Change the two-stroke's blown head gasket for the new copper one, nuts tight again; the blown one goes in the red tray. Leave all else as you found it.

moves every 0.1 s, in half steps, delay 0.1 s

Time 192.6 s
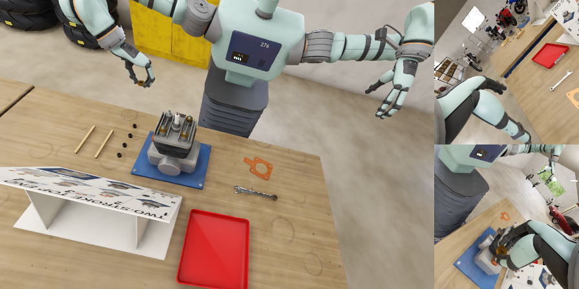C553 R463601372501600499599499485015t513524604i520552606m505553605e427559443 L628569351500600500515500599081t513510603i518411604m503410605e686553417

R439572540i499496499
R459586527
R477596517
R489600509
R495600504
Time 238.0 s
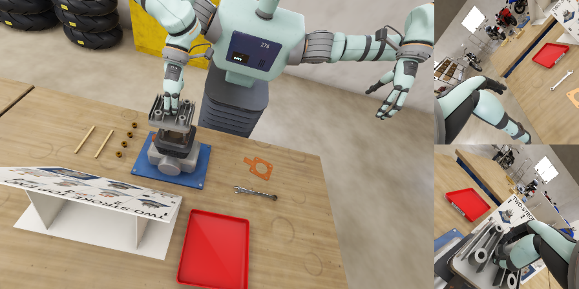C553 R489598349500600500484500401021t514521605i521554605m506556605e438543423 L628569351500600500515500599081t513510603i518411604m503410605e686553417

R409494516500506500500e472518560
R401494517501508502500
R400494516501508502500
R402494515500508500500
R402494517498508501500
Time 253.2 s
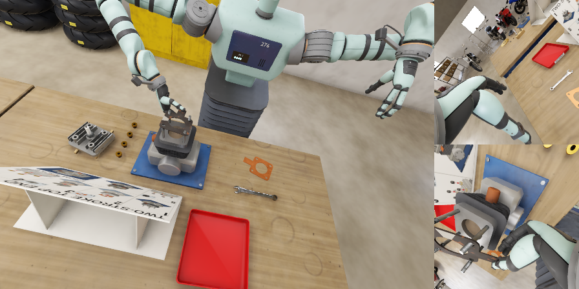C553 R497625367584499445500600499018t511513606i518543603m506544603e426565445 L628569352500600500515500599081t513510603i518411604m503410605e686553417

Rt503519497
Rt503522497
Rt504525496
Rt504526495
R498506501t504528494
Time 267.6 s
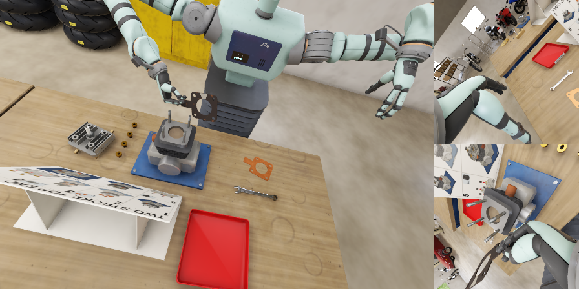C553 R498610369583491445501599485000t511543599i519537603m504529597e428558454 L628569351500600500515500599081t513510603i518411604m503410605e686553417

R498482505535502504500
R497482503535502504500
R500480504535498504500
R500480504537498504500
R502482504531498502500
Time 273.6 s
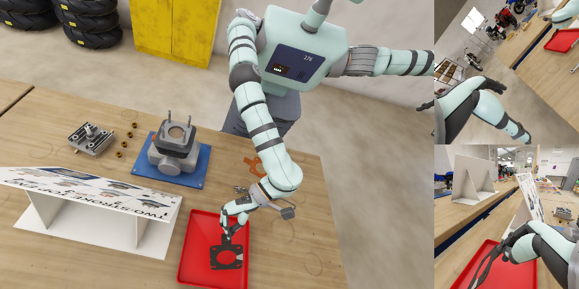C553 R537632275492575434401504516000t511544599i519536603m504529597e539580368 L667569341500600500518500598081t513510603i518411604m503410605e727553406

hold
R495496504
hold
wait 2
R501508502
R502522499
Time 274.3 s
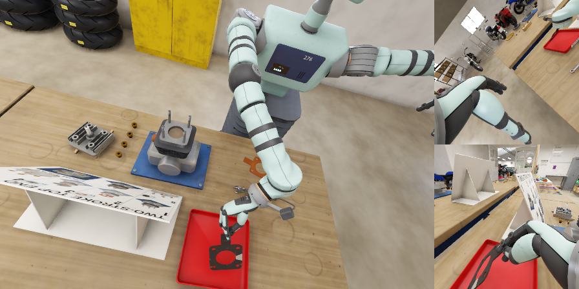C553 R536632275492575434401504516000t511544599i519536603m504529597e539580368 L667569341500600500518500598081t513510603i518411604m503410605e727553406

R501532497
R499538498
R499536507
R496528517
R494520522
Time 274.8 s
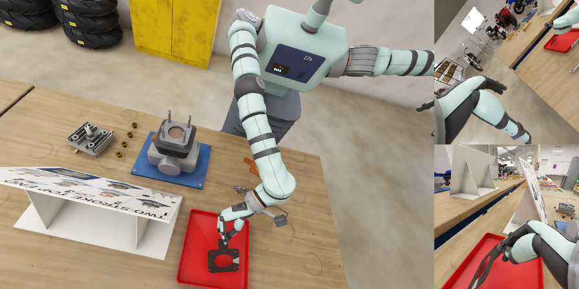C553 R537641274492575434401504516000t511544599i519536603m504529597e545589368 L667569341500600500518500598081t513510603i518411604m503410605e727553406

R492518527
R491520528t505515490e473488499
R492524526500500500500
R494524522t505513492
R494526522
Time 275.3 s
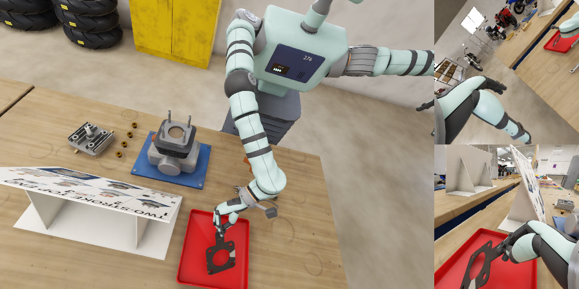C553 R535648280492573432401504516000t511548597i518535602m504530598e536586368 L667569342500600500518500598081t513510603i518411604m503410605e727553406

R495530519
R496528515
R498528514e507512501
R497528512e512512501
R498526510
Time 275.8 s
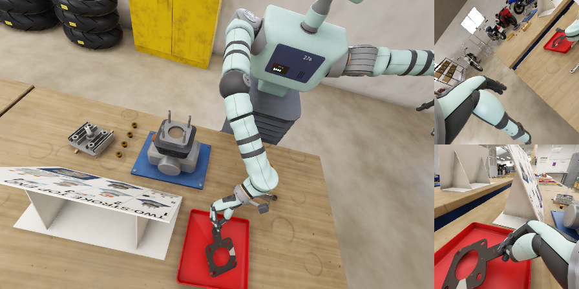C553 R534655284492573432401505516000t511549597i518533601m504530598e534588368 L667569342500600500518500598081t513510603i518411604m503410605e727553406

R497526508
R497528508
R499526507
R499518503i497494497m499500501
R499512503
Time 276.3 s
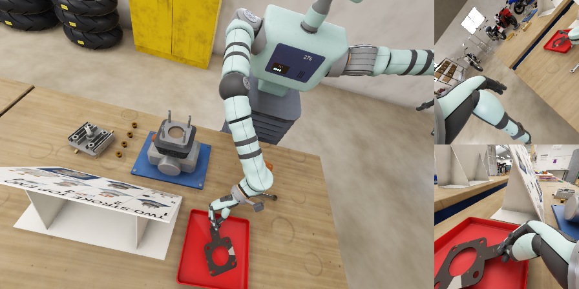C553 R534661286493571430402507516000t509549598i518533601m504527596e534591369 L667569342500600500518500598081t513510603i518411604m503410605e726552406

hold
Rt505499500i500501501m501507505
R499506503t504498500i500502501m501508505
R498500501t503492502i501507502m501513506
R498496501t502481505i503517504m502519507
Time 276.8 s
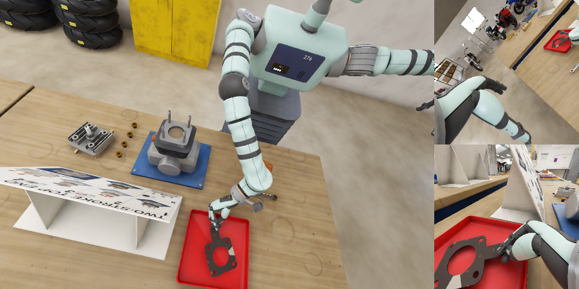C553 R534661286494571430401507516000t510549597i518532602m504527597e534591369 L667569342500600500518500598081t513510603i518411604m503410605e726553406

R496496502t501473507i503524504m502529508
R495500504509502505500t502470508i502526503m500527508
R496502506t502464508i501526503m501525509
R497498508509502505500t503456509i500525505m500523510
R497496512506504504500t505450509i499529507m499522510
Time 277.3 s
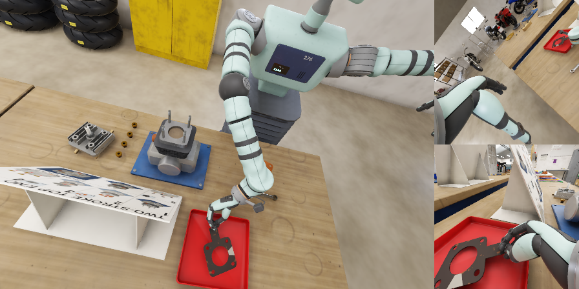C553 R534660285493572431402506516000t510550595i519540598m504533594e534590369 L667569341500600500518500598081t513510603i518411604m503410605e726553406

R496494515t506445508i499530507m499523509
R494492516503502503500t509444507i499533508m498523510
R492490517503504501500t513443506i499536508m498520510
R494484516t515441505i499539508m497521509
R498474514t517441504i499543508m497522510
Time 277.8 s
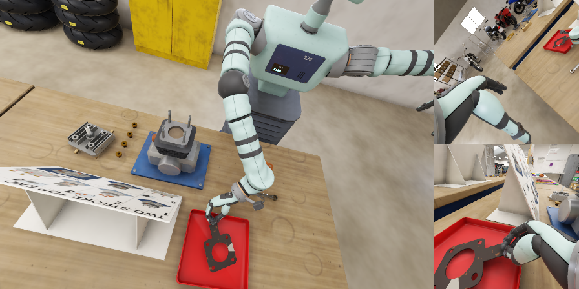C553 R533659289490574433402504520000t510546598i518541596m504536596e532587369 L667569341500600500518500598081t513510603i518411604m503410605e727553406

R497456512500502500500t519441503i500546507m496521509
R496440511500504500500t521441502i501548506m496521509
R497424508t522441502i501548506m496522510
R498420505t506479498i502508501m498515505
R497448503t491516500i502479502m501505501
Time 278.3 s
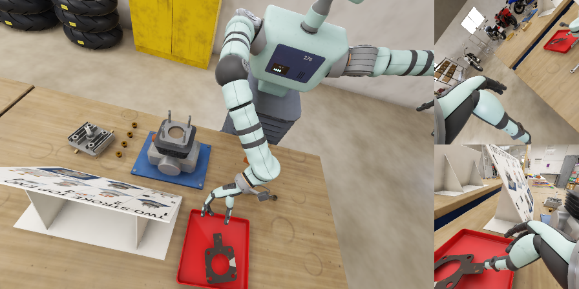C553 R532646291489574433402504521058t527498604i519584604m500554605e528575369 L667569342500600500518500598081t513510603i518411604m503410605e727553406

Rt487525501i502474501
Rt491519500i500483499m502500499
R499498503t495510500i500492499
R499496503500502500500t497505500m502500500
hold
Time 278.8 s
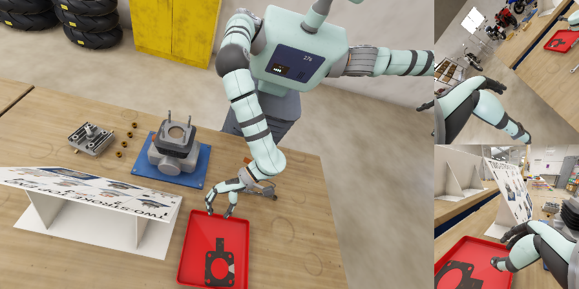C553 R532640291489574434402504522028t516518604i521559606m502559605e527570369 L667569341500600500518500598081t513510603i518411604m503410605e727553406

R499498503500500500500t498501500m502499500
Rt498500500i499501500m501498499
Rt499492502i498510502m500490493
Rt499481501i497521501m500483480
Rt500474499i495524499m501481466
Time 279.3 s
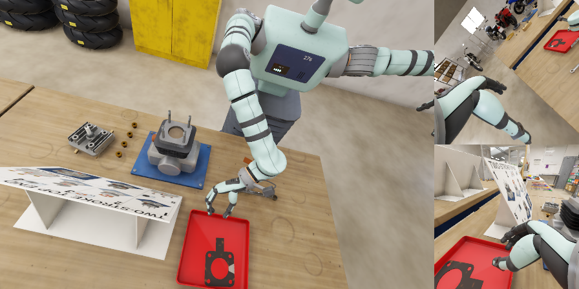C553 R532640291488574434403504522033t513512606i519569607m504548597e527570369 L667569341500600500518500598081t513510603i518411604m503410605e727553406

Rt500477497i495520496m501489467
Ri495512497
Rm500500491
Rm500499496
Rt500501500i500499500
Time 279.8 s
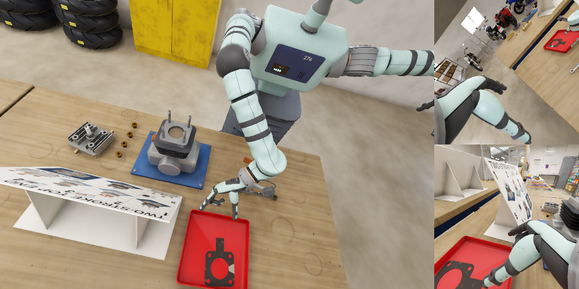C553 R532640291488574434403504522061t513490603i513590604m505537564e528570369 L667569341500600500518500598081t513510603i518411604m503410605e727553406

R501492506502494499500t500509500i500494502
R504484514504488498500t500510499i500490499
R508470523506474499500t500515501i500489503m500500499
R514456533511456500500t500502498i500498500m500501500
R523444547515440500500t500502500i500497499
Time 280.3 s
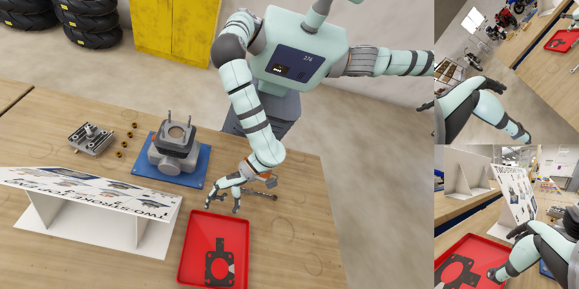C553 R535634296502578437400503502042t513503604i513579606m505536562e520561373 L667569341500600500518500598081t513510603i518411604m503410605e727553406

R530432554519426503500t501511501i501485500m500500498
R535436559520416506500t500498499i500501498m501500500
R536452563522414510500t500502500i500499500
R538470562521412513500t500508499i500493500m500500498
R540486561517412514500t500498500i500501500m500500501
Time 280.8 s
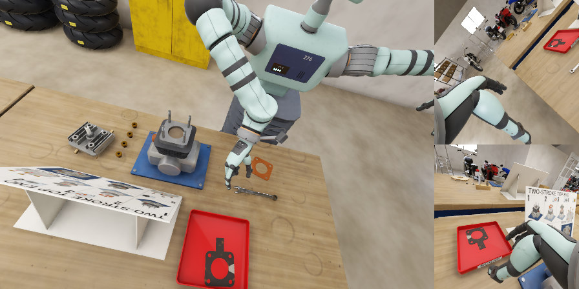C553 R544621311531588463422502438038t513505603i513575605m506537562e504547385 L667569342500600500518500598081t513510603i518411604m503410605e727553406

R542494560514412516500t500503500i500497499m500500499
R542496560511412519500t500506500i500493499m500500497
R543494562507412521500m500500497
R545496563503412521500i500495500m500500497e506470515
R545502563500412520500t500501500i501500500m500500497
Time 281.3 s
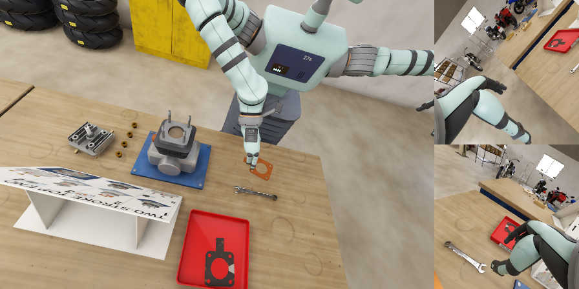C553 R557621330526597502502501400023t513514603i513564605m506537558e497540395 L667569342500600500518500598081t513510603i518411604m503410605e727553406

R545508563495414519500i500501500
R540524557494424516500i500501500m500500497e510502489
R533542549495436513500e507522477
R524554540493448510500m500500498e511526471
R519560533493458505500m500501498
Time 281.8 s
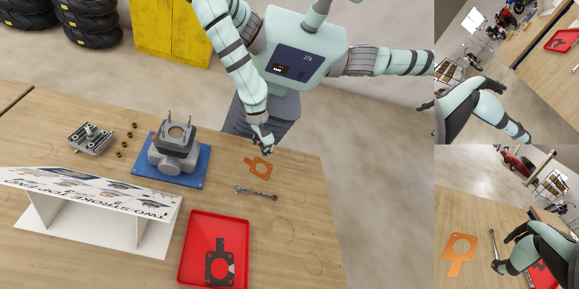C553 R566628344508599508560501420024t513514603i513565605m506537555e500539393 L667569342500600500518500598081t513510603i518411604m503410605e727553406

R520562531493464505500
R517562530493466505500
R517562530493468505500
R517562528493468503500
R512550523495472502500
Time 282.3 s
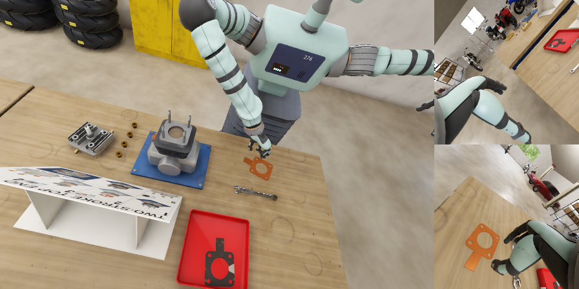C553 R571648352501600502585500447024t513514603i513565605m506538553e501555384 L667569341500600500518500598081t513510603i518411604m503410605e727552406

R507532516496480502500
R503518512498490501500
hold
R500498504
hold
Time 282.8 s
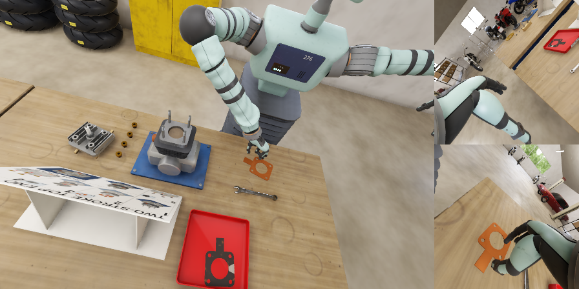C553 R573653354500600500590500456024t513514603i513565605m506538553e502558382 L667569342500600500518500598081t513510603i518411604m503410605e727552406

hold
hold
R500498500
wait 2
R499498503t499500500
R499506503t500498500i500502500m500500501
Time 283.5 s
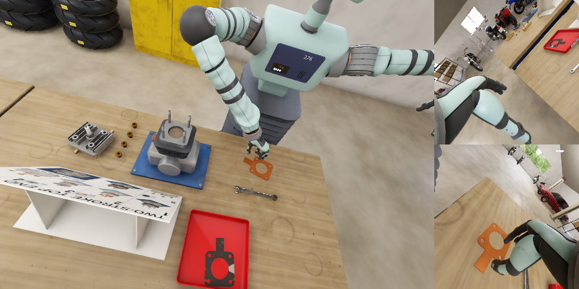C553 R573653354500600501590500456024t513514603i513565605m506538553e502558382 L667569341500600500518500598081t513510603i518411604m503410605e727552406

R501516502t500492501i499509501m500499504
R501522502t500485501i499515501m500501506
R498524501t500485501i500514500m500499508
R498522501497498499500
R499518503t500495500
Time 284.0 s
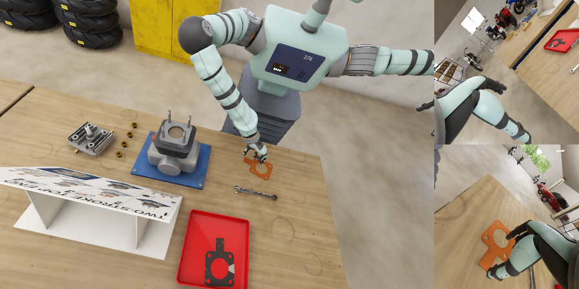C553 R573659353500600501590500456046t513499605i513580606m506537560e501564381 L667569341500600500518500598081t513510603i518411604m503410605e727552406

R499510503
Ri500501500
hold
hold
R500506504
R498514505
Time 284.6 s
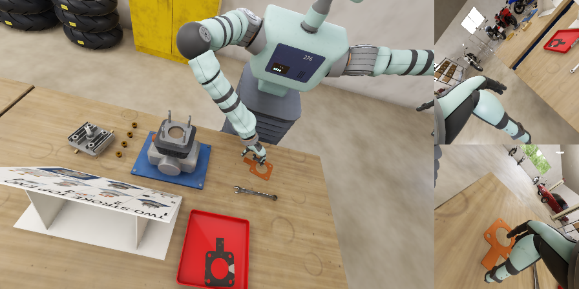C553 R573661353500600500590500456050t513496605i513582605m506536562e501568381 L667569341500600500518500598081t513510603i518411604m503410605e727552406

R497516503500502500500
R499516503
R499514503500500500500
R499512503
R499508503
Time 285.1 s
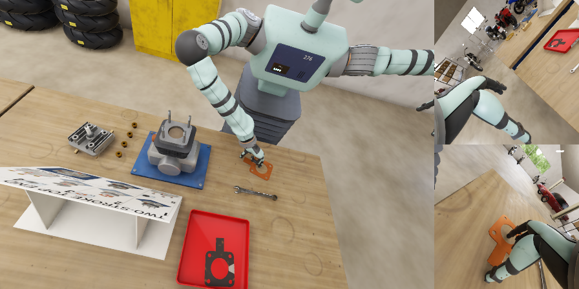C553 R573666354500600500590500456051t513496605i513582605m506536562e500573381 L667569341500600500518500598081t513510603i518411604m503410605e727552406

hold
hold
Rt501502499i500498498
Rt500505496i500494495
Rt500506495i500494494
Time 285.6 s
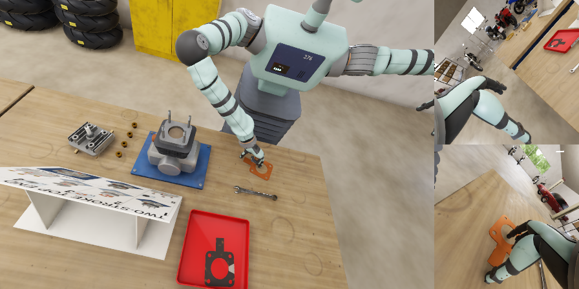C553 R573666354500600500590500456051t512495604i513582604m506536562e500573380 L667569342500600500518500598081t513510603i518411604m503410605e727552406

Rt500508494
Rt501516500i501489500m500500499
Rt502524498i502480497m500500497
Rt502521498i502481496
Rt502513497i501491497m500500497
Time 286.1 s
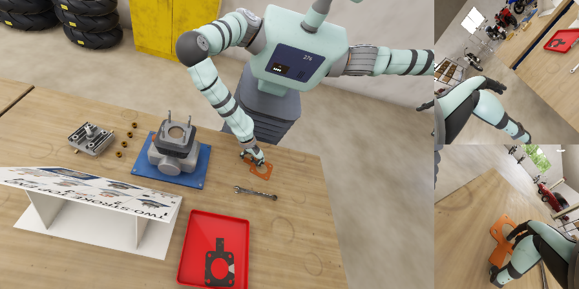C553 R573666354499600500590501456029t512510600i514565599m506537560e500573380 L667569342500600500518500598081t513510603i518411604m503410605e727552406

Rt501505499i500498499m500500497
Rt501504499i500499499
Rt500501499i499500499m500500497
Rt500499499
R499498503t500498500m500500498
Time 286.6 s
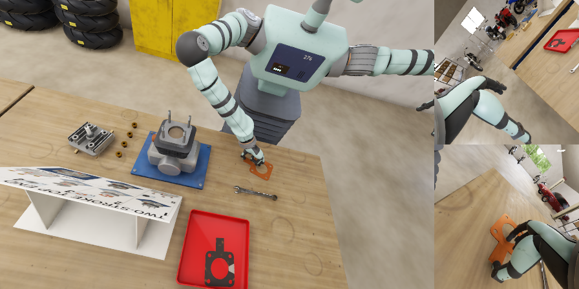C553 R573667354500600500590501456029t513511599i513568598m506537557e500573380 L667569342500600500518500598081t513510603i518411604m503410605e727552406

R499496503t500497500i500501500m500500498
R499492503i500503500m500501499
R499486503t500494499i500508501m500500505
R499482503
R499478503m500500505
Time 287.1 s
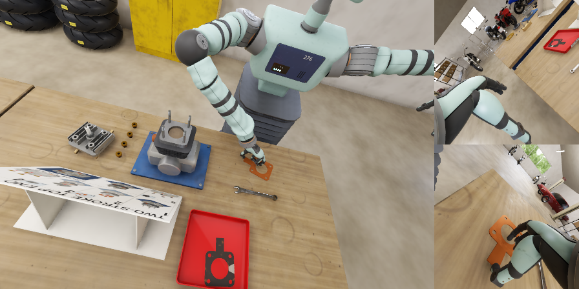C553 R573665354500600500590500456036t513506598i513573598m506537557e500572381 L667569341500600500518500598081t513510603i518411604m503410605e727552406

R499472503m500500504
R501468502
R501464502
R499462503
R499476503
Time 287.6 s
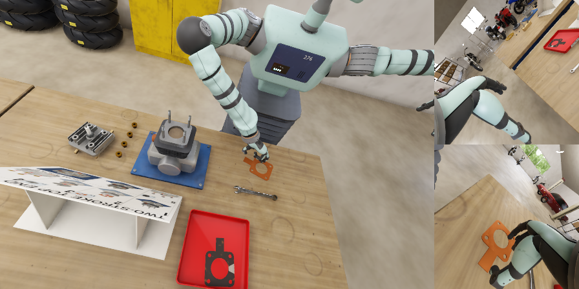C553 R573656354500600500590500456040t513503597i513575599m506536562e501562382 L667569341500600500518500598081t513510603i518411604m503410605e727552406

hold
R499496503
hold
R499500503t500498502i500503503
R499506503t500497504i500504504
R499512503
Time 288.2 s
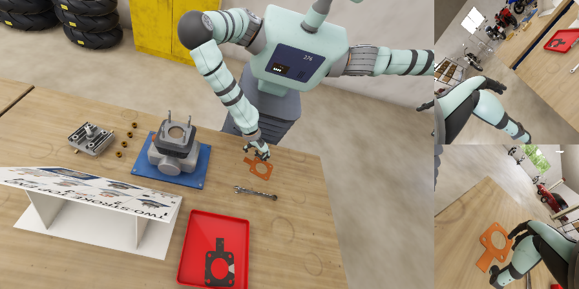C553 R573655354500600500590500456041t513503598i513577599m506536562e501562382 L667569341500600500518500598081t513510603i518411604m503410605e727552406

R499516503500502500500
R499520503t500499501
R499520503500502500500
R499514503
R499506503
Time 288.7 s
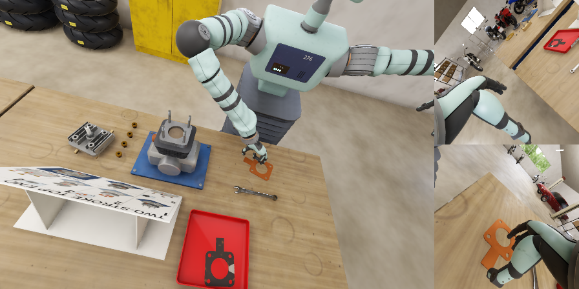C553 R573661354500600501589500455045t513500602i513580603m506536562e500568381 L667569341500600500518500598081t513510603i518411604m503410605e727552406

hold
hold
R499506503
R499514503
R499516503
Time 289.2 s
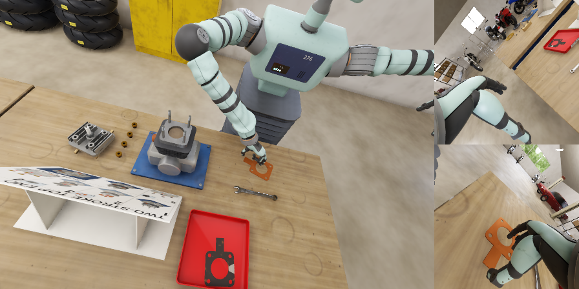C553 R573662354500600500589500455046t513500602i513580603m506536562e500570381 L667569342500600500518500598081t513510603i518411604m503410605e727552406

R499514503
R499512503
R500510500
Rt498500500
R499506503
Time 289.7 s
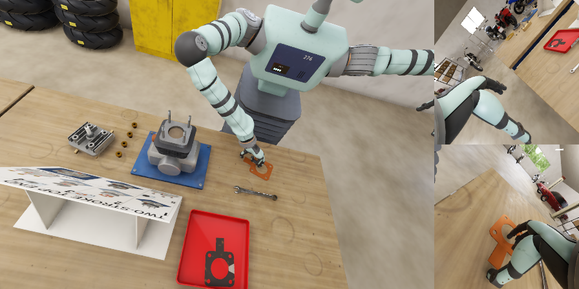C553 R573666354500600500589500455046t513499602i513579602m506536562e500574381 L667569342500600500518500598081t513510603i518411604m503410605e727552406

hold
Rt498501500
Rt500503498i500497497
Rt500508498i500495500
Rt501518500i501482500m500500498
